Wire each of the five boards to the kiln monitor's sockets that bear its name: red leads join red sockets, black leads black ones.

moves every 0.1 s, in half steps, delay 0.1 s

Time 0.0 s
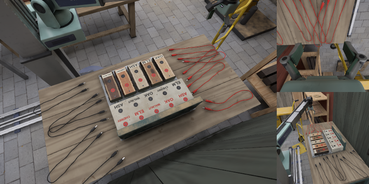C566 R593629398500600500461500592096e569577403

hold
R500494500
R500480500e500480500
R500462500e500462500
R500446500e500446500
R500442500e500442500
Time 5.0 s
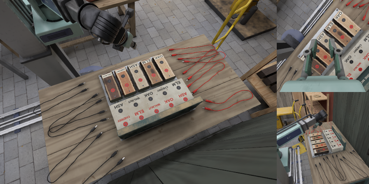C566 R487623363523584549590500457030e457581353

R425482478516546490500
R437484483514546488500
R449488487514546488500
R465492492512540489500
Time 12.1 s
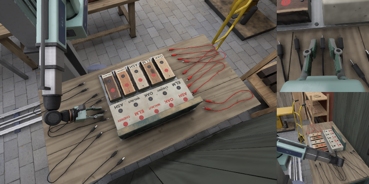C566 R442691303577557528534500406030e397650311

hold
R499500502500500500470
hold
hold
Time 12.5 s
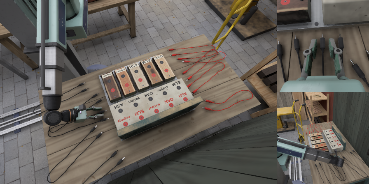C566 R442691303577557528534500406024e397650311

R500500500
R501498498
R501484498497500507500
R503466497493500518500
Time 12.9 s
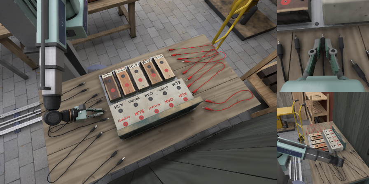C566 R442691303577558528534500406011e397650311

R506444492489502530500
R508430486487502538500
R514426486485502544500
R518426484484502546500
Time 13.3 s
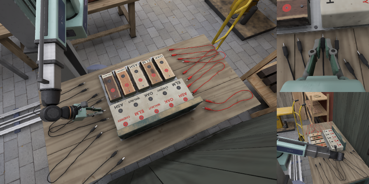C566 R443683302566571524534500406011e401639312

R524430489482502547500
R530434491482502547500
R537438496484502549500
R544442499484502549500
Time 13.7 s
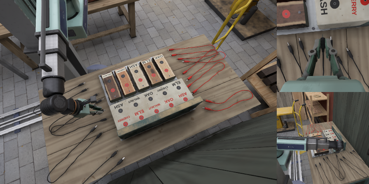C566 R446673300548586517533500406011e414621315

R552444503484502549500
R556446504484502549500
R562452503484502549500
R564456503484500549500
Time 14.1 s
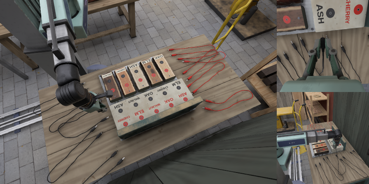C566 R455663301520598507532500405011e432608319

R564464503484500549500
R563470502484500549500
R558482501484502549500
R556492501484502549500
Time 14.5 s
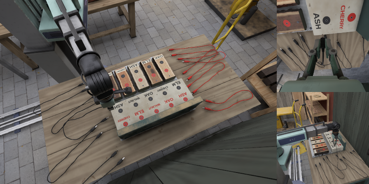C566 R465657301493600498532500405011e454601324

R548506500484502549500
R543518501485500547500
R534532502485500547500
R529542503485500547500
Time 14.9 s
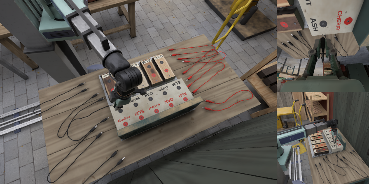C566 R473658301467594489531500405011e474604327

R520542503487500541500
R513534503491500531500
R506520502
hold
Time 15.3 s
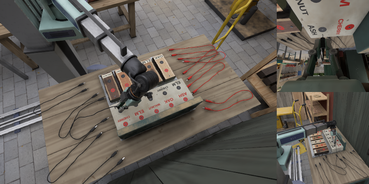C566 R476664302447583483531500405011e488614330

hold
hold
R501506498
R503514500
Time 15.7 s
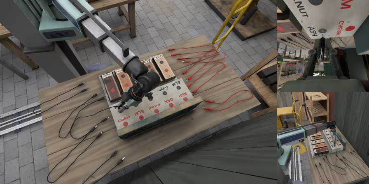C566 R476665302446582482531500405011e490616330

R503522500
R501528498
R500522500
hold
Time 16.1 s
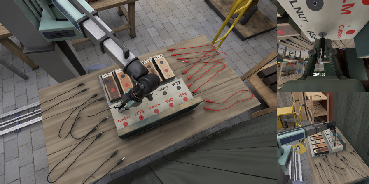C566 R476668302446582482531500405011e490619330

R500508500500500500500
hold
hold
hold
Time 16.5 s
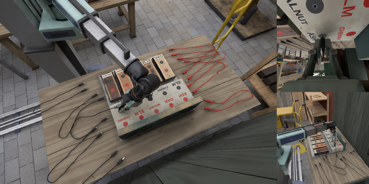C566 R476669302445582482531500405011e490620330

R500516500
R500528500
R500528500
hold
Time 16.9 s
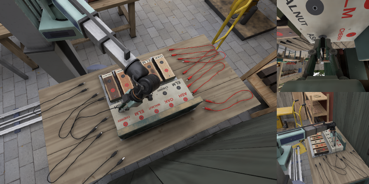C566 R476670302445581482531500405011e491621330

R500510497
R501500498
R501498498
hold
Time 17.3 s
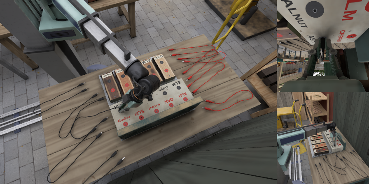C566 R476671302445582482531500405011e491622330

hold
R500498500500500500518
hold
hold
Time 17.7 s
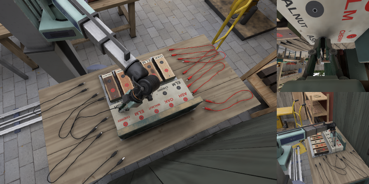C566 R476671302445582482531500405011e490621330

R500498500
hold
hold
R503496500501500498500
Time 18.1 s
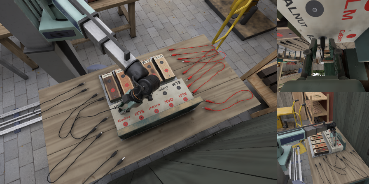C566 R476671302445582482531500405030e490621330

R512480504502498491500
R525458507505498481500
R533436514509496469500
R536426516513496462500
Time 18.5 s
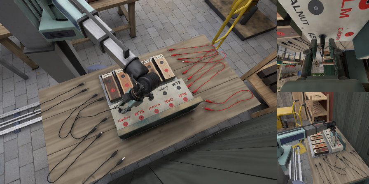C566 R479667303450585483532500405030e490618330

R530428514515494456500
R518436512516494451500
R503450505516492451500
R487462500519492451500
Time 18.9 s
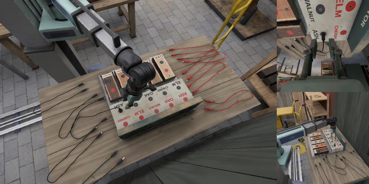C566 R483656305473596490535500406029e484603330

R474474494519492451500
R460484489519494451500
R447494483518494453500
R436504477518492453500
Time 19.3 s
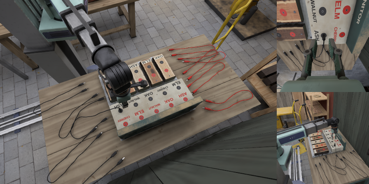C566 R479651304500600500538500408029e468596325

R425514468519492454500
R416520464520492452500
R407528456522492454500
R401534451522490454500
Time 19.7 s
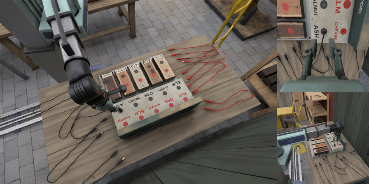C566 R467653299525596512542500409030e446599316

R395544446521490455500
R391550443521490455500
R390560445522488456500
R392570446525488456500
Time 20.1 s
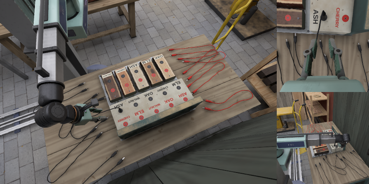C566 R450660290547584525547500412029e421609302

R402582452525486456500
R416590461525486459500
R439582474520486465500
R461566484517488473500
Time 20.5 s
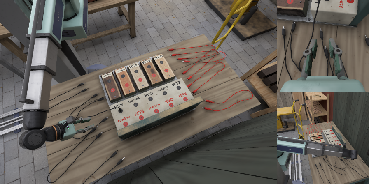C566 R435673282563566541554500416029e400629286

R482542493
hold
hold
hold
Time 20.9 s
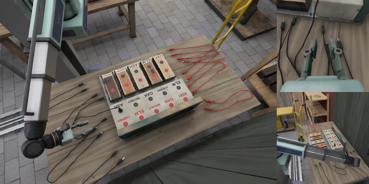C566 R432680281567558547558500418030e393642279

R500500500500500500500
hold
R512504507
R532510521500498500500
R552516534500496500500
R563524540500494500500
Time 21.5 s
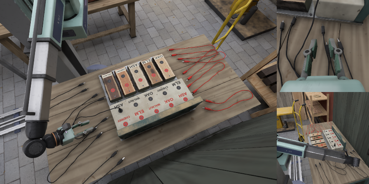C566 R432681282567557547558500418030e395642280

R563534540500494500500
R560544538
R547548530500496500500
R532540521
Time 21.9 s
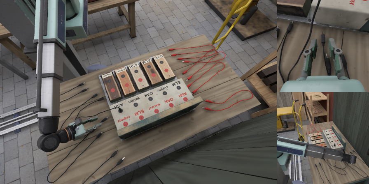C566 R443686288565557549560500420030e404646285

R517528511
R506516505
hold
hold
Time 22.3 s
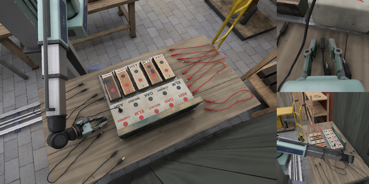C566 R447691291565557550561500421030e407651287

hold
R500500500500500500470
hold
hold
hold
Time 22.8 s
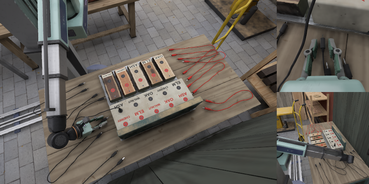C566 R447691291565557550561500421020e407651287

hold
hold
R500496500499500502500
R497476500495500506500
R495450503490500515500
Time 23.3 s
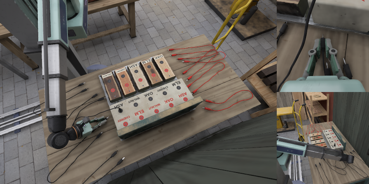C566 R447691291565558550561500421011e407651287

R490414510482500526500
R487386520476500532500
R489370532473500537500
R496366546473500537500
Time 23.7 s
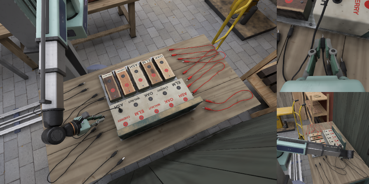C566 R446680292557569545561500421011e410636291

R512370558473500537500
R526378570472500534500
R541388579474500533500
R552396585475500531500
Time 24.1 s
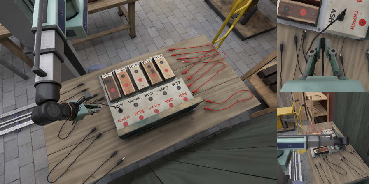C566 R446659301541585532561500421011e418610307

R563406591479500529500
R569416596479500529500
R575426601480500528500
R579436602479500529500
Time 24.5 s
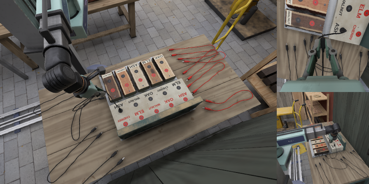C566 R455643315526594520561500421011e432592327

R584448606477500528500
R587458609477500528500
R587472611476500530500
R589488613478500531500
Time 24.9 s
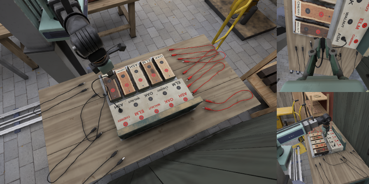C566 R467634330512599509561500421011e449582348

R589508610475500534500
R587528609474500536500
R579554600473500537500
R571578590471500539500
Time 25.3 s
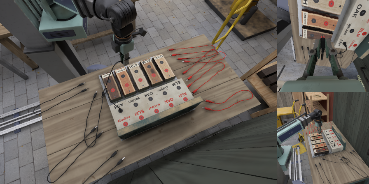C566 R482634350491599493561500421011e469582370

R556602574471500539500
R545618556470498537500
R533632539472498534500
R523634526475498531500
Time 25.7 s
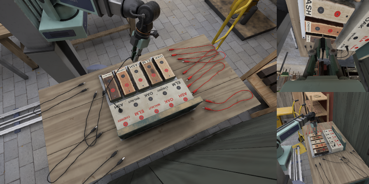C566 R492648363470593477561500421011e487597387

R513616516482500526500
R508588509486500517500
R503552505492500509500
R502524501496500505500
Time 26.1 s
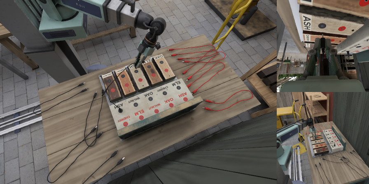C566 R495668366456583466561500421011e497617395

hold
R500502500
hold
hold
